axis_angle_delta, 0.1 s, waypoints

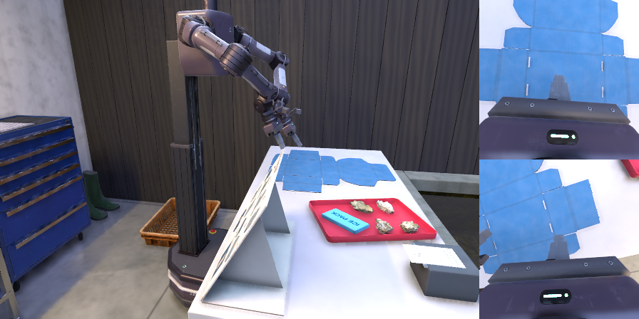R 422 -77 955, 43 3 -90, -7 -99 -7, 0. L 468 127 914, 57 2 -82, 9 -100 3, 0. Base. Camera 702 -1417 1342, -32 89 -31, 94 34 -2

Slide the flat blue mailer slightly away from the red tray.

right position: 0.1 -0.1 0.0; rotation: 0.73 -0.03 -0.68 0.4; gripper: 0.0
left position: 0.1 -0.1 0.0; rotation: 0.09 0.24 0.97 0.5
base: -0.1 0.3 0.4
